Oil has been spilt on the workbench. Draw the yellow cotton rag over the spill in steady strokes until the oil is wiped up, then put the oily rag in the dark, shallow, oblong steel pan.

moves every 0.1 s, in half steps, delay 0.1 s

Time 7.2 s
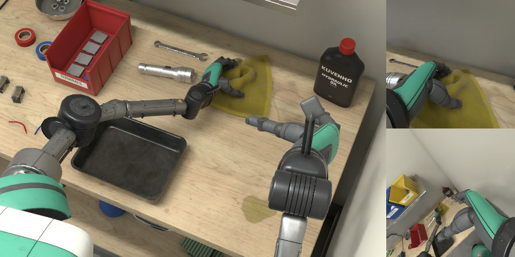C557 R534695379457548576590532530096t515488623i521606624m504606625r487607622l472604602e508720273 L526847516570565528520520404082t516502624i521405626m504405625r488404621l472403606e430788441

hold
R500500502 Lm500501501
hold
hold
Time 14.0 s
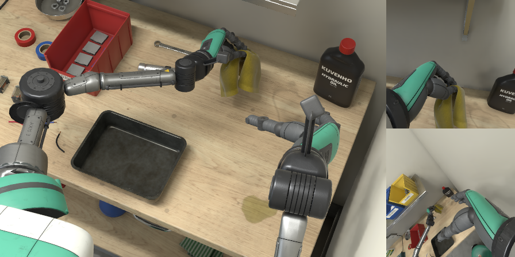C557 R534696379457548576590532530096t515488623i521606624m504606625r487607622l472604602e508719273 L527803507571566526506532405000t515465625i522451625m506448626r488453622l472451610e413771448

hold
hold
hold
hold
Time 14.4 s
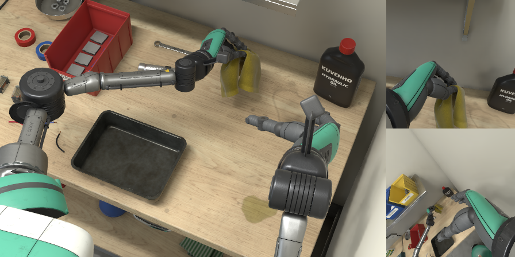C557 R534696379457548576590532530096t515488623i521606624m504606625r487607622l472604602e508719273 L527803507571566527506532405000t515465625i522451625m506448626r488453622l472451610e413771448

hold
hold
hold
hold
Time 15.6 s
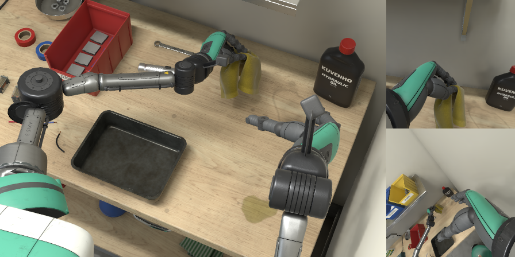C557 R534696379457549576590532530096t515488623i521606624m504606625r487607622l472604602e508719273 L527803503571566525504532405000t515465625i522451625m506448626r488453622l472451610e412771448

L494498406500512498500
L494498396500514498500
L494500390498516500500
L494500388498516500500
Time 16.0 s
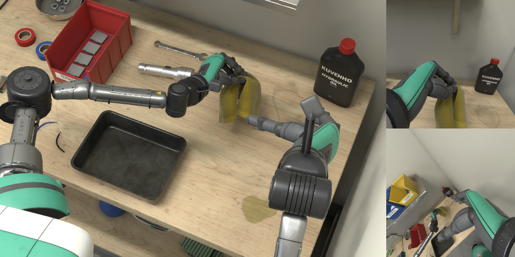C557 R534696379457548576590532530096t515488623i521606624m504606625r487607622l472604602e508720273 L525803482573565519496533406000t515465625i522451625m506449626r488453622l472451610e406770448

L494500388500514500500
L496500388500514500500
L496500388500516500500
L494508390498516500500
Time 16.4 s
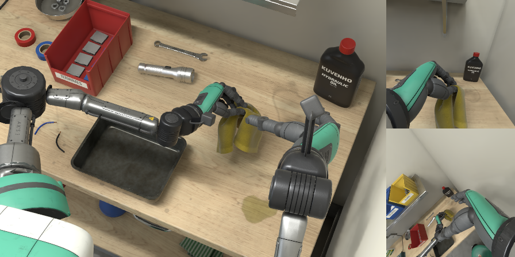C557 R534696379457548576590532530096t515488623i521606624m504606625r487607622l472604602e508720273 L524804459575565512486533406000t516465625i522451625m506449626r488453622l472451610e403769447

L494520392498514500500e510506502
L494544402500512500500
L493566416500510500500
L493588436
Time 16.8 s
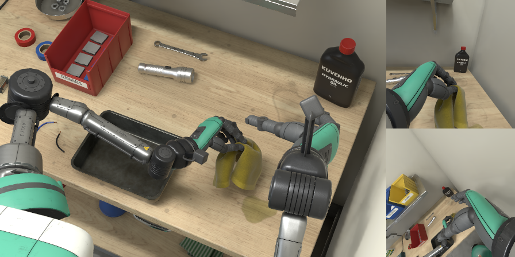C557 R534696379457548576590532530096t515488623i521606624m504606625r487607622l472604602e508720273 L523810437575565505478533408000t516465625i522451625m506449625r488453622l472451610e406772447

L493594452
L495592464
L496582472500502500500e528536490
L498570478e524530490
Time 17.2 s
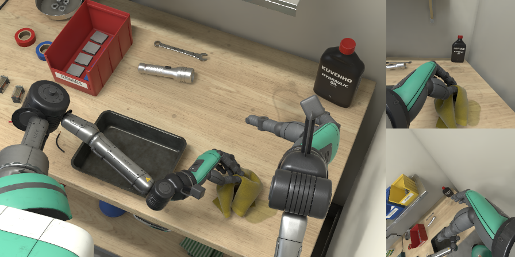C557 R534696379457549576590532530096t515488623i521606624m504606625r487607622l472604602e508720273 L522830427575566504477532408000t516465625i522451625m506449625r488453622l472451610e412781446

L502560482e522528490
L506552480
L510546474500500500500
L517530466
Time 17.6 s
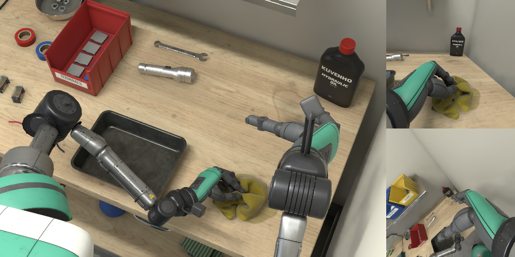C557 R534696379457549576590532530096t515488623i521606624m504606625r487607622l472604602e508720273 L523842423575565504476532408000t516465625i522451625m506449625r488453622l472451610e418787444

L523516458
L525506454
L525506452
L527506452e540520481
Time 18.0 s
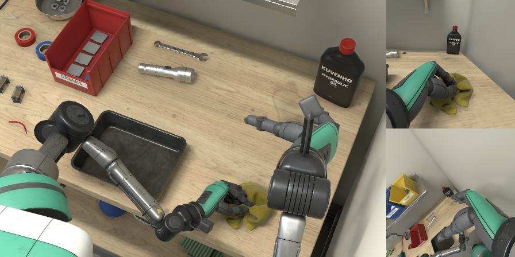C557 R534695379457549576590532530096t515488623i521606624m504606625r487607622l472604602e508720273 L528845415576565504477533409000t516465625i522451625m506449625r487453622l473451610e424793440

L527504452e540518479
L523504458e534516481
L517504468
L512504484
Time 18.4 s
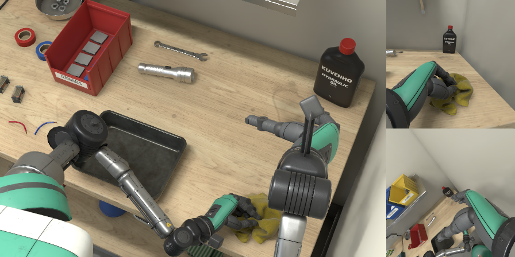C557 R534696379457548576590532530096t515488623i521606624m504606625r487607622l472604602e508719273 L532845406575566504476533408000t516465625i522451625m506449625r487453622l473451610e432797436

L508504502
L504506518
L500506528
L497506538
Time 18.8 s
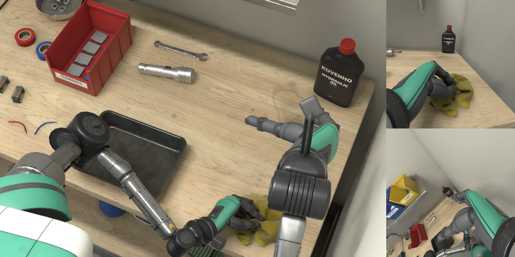C557 R534695379457548576590532530096t515488623i521606624m504606625r487607622l472604602e508720273 L534845407575566504476532408000t516465625i522451625m506449625r488455621l474452609e433798436

L495506544
L491506548
L489508550
L491508548
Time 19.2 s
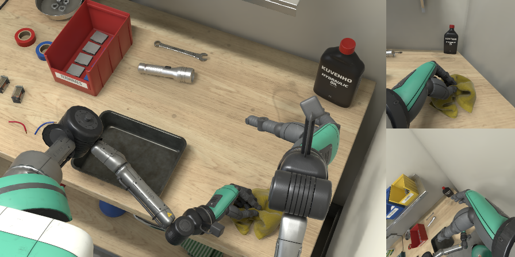C557 R534695379457548576590532530096t515488623i521606624m504606625r487607622l472604602e508719273 L533845415576565503476532408000t516465625i522451625m506449625r488455621l474452609e429795438

L493506546e482480514
L495508542
L495508538
L498508530
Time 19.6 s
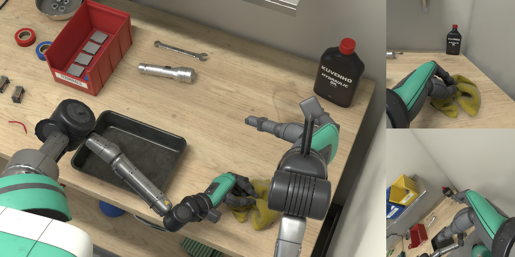C557 R534695379457548576590532530096t515488623i521606624m504606625r487607622l472604602e508719273 L532845422576565503476532408000t516465625i522451625m506449625r488456620l475452609e425792441

L502508522
L506508512
L510508502
L514508492
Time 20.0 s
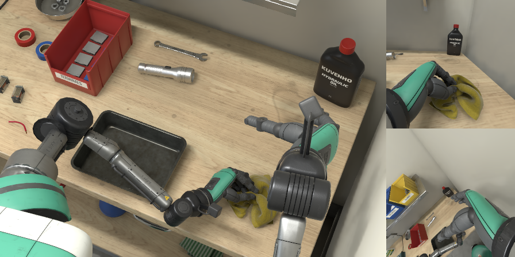C557 R533695379457548576590532530096t515488623i521606624m504606625r487607622l472604602e508719273 L532845425576565504476532408000t516465625i522451625m506449625r488456620l475452609e424791441

L518508482
L522508472
L523508464r501504498
L525508458
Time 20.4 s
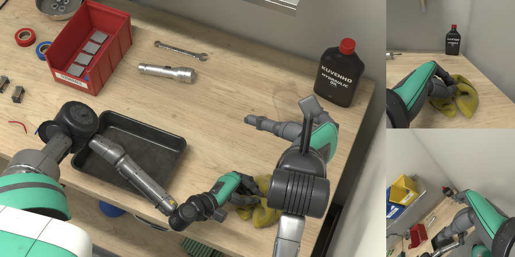C557 R533695379457549576590532530096t515488623i521606624m504606625r487607622l472604602e508720273 L535845422575565504477533408000t516465625i522451625m506449625r488453621l474451610e427793440

L525508456e534516483
L523506458e534512483
L521506460
L521506464
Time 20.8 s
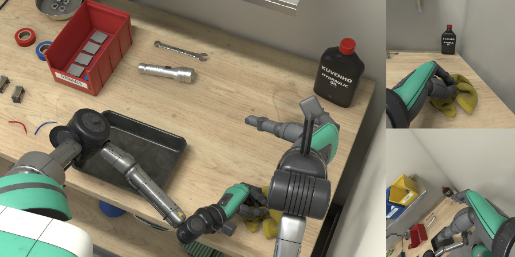C557 R534695379457549576590532530096t515488623i521606624m504606625r487607622l472604602e508720273 L540845413575566504477533409000t516465625i522451625m506449625r488455621l474451610e434796436

L518506470
L514506480
L512506488
L508506492
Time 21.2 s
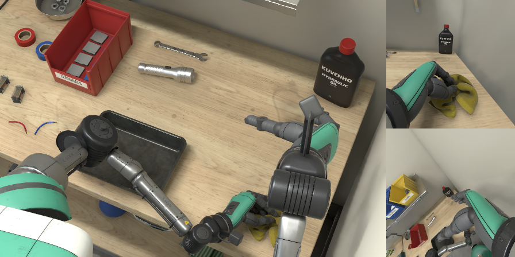C557 R534695379457549576590532530096t515488623i521606624m504606625r487607622l472604602e508720273 L543845409575566504477533408000t516465625i522451625m506449625r488455620l474451610e438798433

hold
hold
L504506500
L508506502
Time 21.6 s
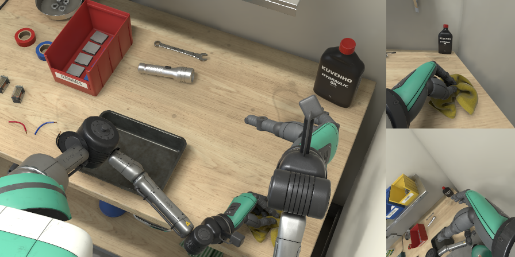C557 R534695379457549576590532530096t515488623i521606624m504606625r487607622l472604602e508720273 L543845408575566504476533408000t516465625i522451625m506449625r488455620l474451610e439799433

L510504506500500500500
L508504516
L504504528
L499504540l498499500
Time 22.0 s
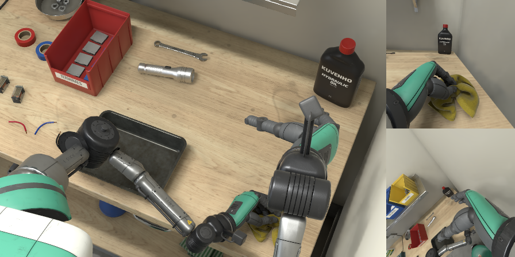C557 R534695379457548576590532530096t515488623i521606624m504606625r487607622l472604602e508720273 L545845410575566504476533409000t516465625i522451625m506449625r489458619l475452609e439798433

L495506546
L491506548
R500500502 L491504550
L491504550
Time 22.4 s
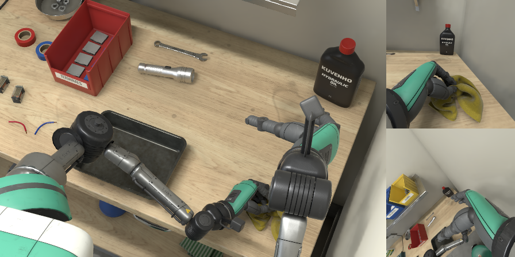C557 R534695379457548576590532530096t515488623i521606624m504606625r487607622l472604602e508720273 L544845418576565504477533408000t516465625i522451625m506449625r489458619l475452609e435797435

L491506548
L493506542
L495506536
L498504530
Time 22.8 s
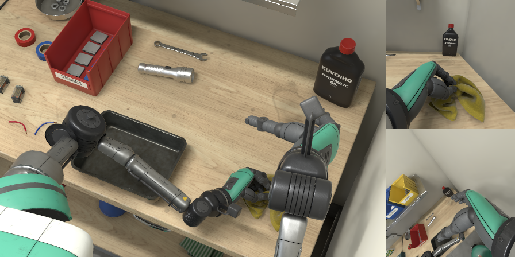C557 R534695379457548576590532530096t515488623i521606624m504606625r487607622l472604602e508720273 L543845426576565504477533408000t516465625i522451625m506449625r489458619l475452609e431794438

L502504522
L506504512
L510504502
L512504490
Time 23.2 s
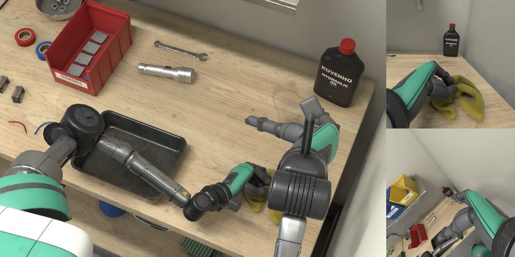C557 R534695379457548576590532530096t515488623i521606624m504606625r487607622l472604602e508720273 L543845429576565504477533408000t516465625i522451625m506449625r489458619l475452609e430794439

R502500502 L514504480
L515504468
L515502462
L515502456
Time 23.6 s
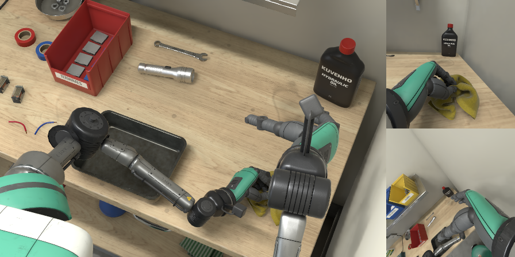C557 R534695379457549576590532530096t515488623i521606624m504606625r487607622l472604602e508720273 L546845424575565504477533409000t516465625i522451625m506449625r488456620l474451609e433795437

L515504456
L515504456
L515502458
L513502464
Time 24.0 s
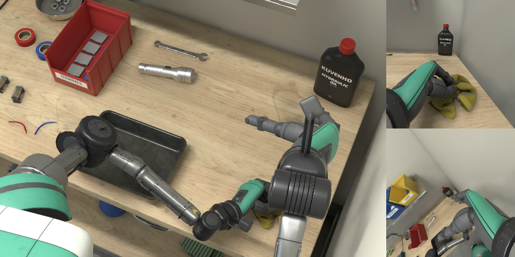C557 R534695379457549576590532530096t515488623i521606624m504606625r487607622l472604602e508719273 L549845416575566504477533409000t516465625i522451625m506449625r488456620l474451609e438799433

L508504470
L502504476
L498504484
L494504492
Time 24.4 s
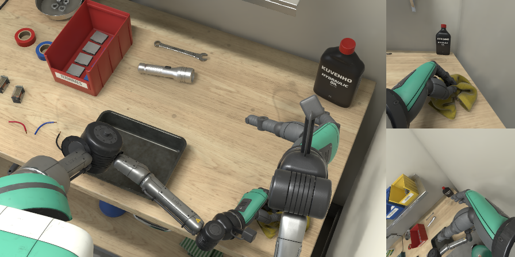C557 R534695379457549576590532530096t515488623i521606624m504606625r487607622l472604602e508719273 L550845410575566505477533409000t516465625i522451625m506449625r488456620l474451609e441801430

L490504502
L484504512
L480504522
L477504532
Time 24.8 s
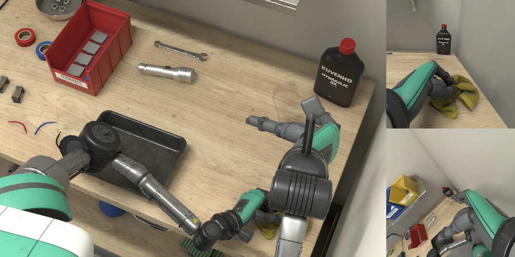C557 R534696379457548576590532530096t515488623i521606624m504606625r487607622l472604602e508719273 L548845411576565504476533409000t516465625i522451625m506449625r489457620l474451609e439801431

R500500502 L477504538
L477504542
L477506544
L475506544
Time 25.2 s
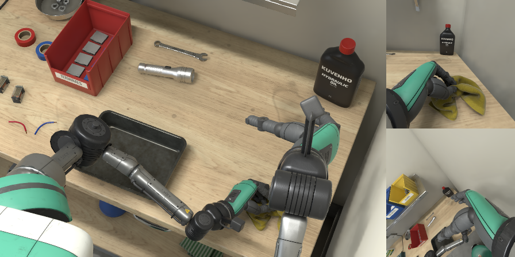C557 R534696379457548576590532530096t515488623i521606624m504606625r487607622l472604602e508720273 L544845418576565504477533408000t516465625i522451625m506449625r489458619l475452609e434799435

L475504542
L477504538
L479506532
L484504522
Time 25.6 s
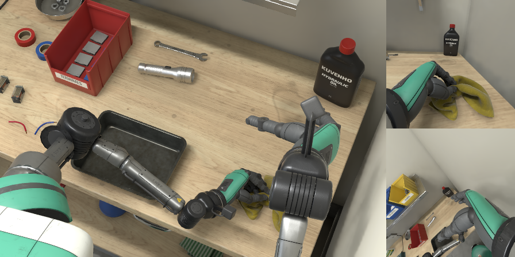C557 R534696379457548576590532530096t515488623i521606624m504606625r487607622l472604602e508720273 L539845425576565504476533409000t516465625i522451625m506449625r489458619l475452609e428796438

L486504514
L488504504
L492504496
L494504484
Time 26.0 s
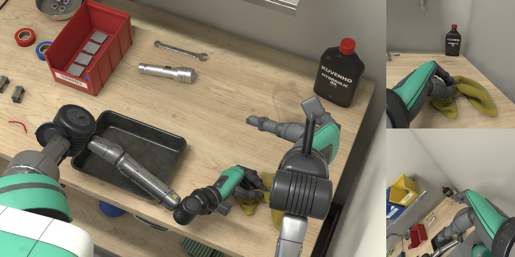C557 R534696379457548576590532530096t515488623i521606624m504606625r487607622l472604602e508720273 L537845426576565504477533409000t516465625i522451625m506449625r489457620l475451609e425795439

L496504474
L501504464498500500500
L505504458
L507502454
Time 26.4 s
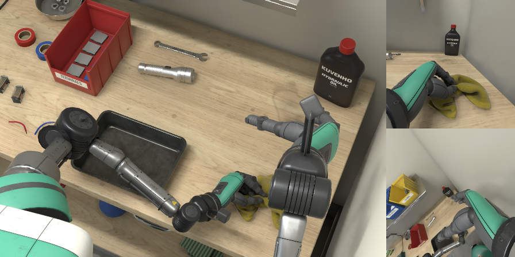C557 R534696379457549576590532530096t515488623i521606624m504606625r487607622l472604602e508720273 L537845421576565505477533408000t516465625i522451625m506449625r488456620l474451609e426797438

R502500500 L507502454
L507504454
L507504456
L505502460
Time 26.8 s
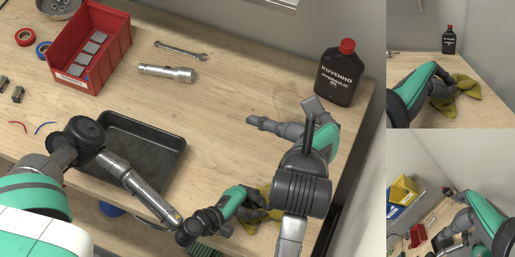C557 R534696379457549576590532530096t515488623i521606624m504606625r487607622l472604602e508720273 L538845412576565505477533408000t516465625i522451625m506449625r488456620l474451609e430801435

L503504466
L498504474
L496504482
hold
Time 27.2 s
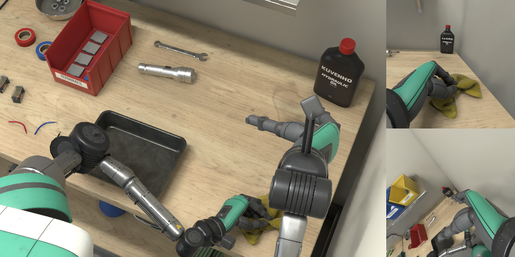C557 R534696379457548576590532530096t515488623i521606624m504606625r487607622l472604602e508720273 L538845406576565505477533408000t516465625i522451625m506449625r488456620l474451609e433803432

hold
hold
L494502500
L490502504
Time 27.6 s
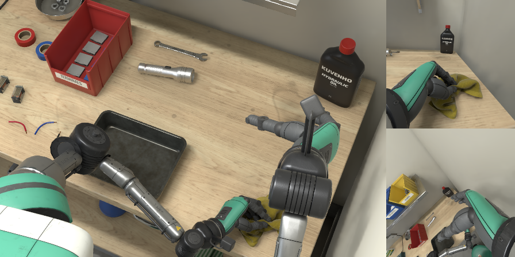C557 R534696379457549576590532530096t515488623i521606624m504606625r487607622l472604602e508720273 L538845406576565505477533408000t516465625i522451625m506449625r488456620l474451609e433804432

L486504512
L482504522
L477504532
L475504538
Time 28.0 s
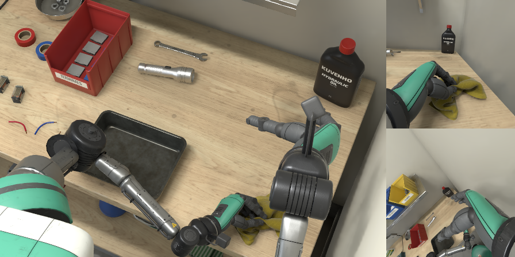C557 R534696379457548576590532530096t515488623i521606624m504606625r487607622l472604602e508720273 L535845408576565504477533408000t516465625i522451625m506449625r489457619l475452609e430803433

L475504542
R500500500 L477504544
R500500500 L477506544e472474520
L477506542e474474520
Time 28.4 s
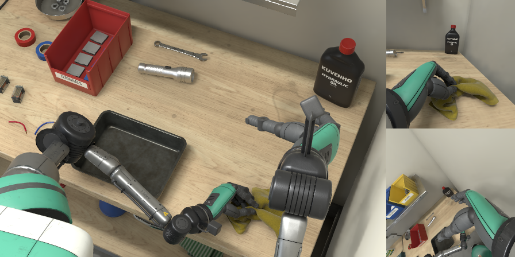C557 R534696379457548576590532530096t515488623i521606624m504606625r487607622l472604602e508720273 L531845416576565504477533408000t516465625i522451625m506449625r489458619l475452609e424799437

L477504536
L480506530
L482504522
L484504514
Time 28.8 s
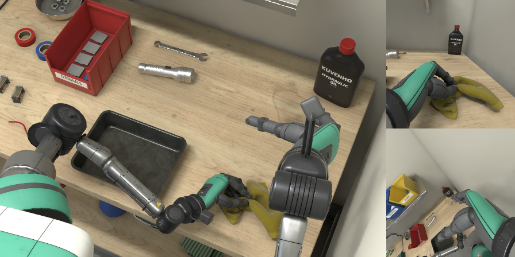C557 R534696379457548576590532530096t515488623i521606624m504606625r487607622l472604602e508720273 L527845422576565504477533408000t516465625i522451625m506449625r489458619l475452609e419795440

L488506504
L492506496
L496504484
L498504474
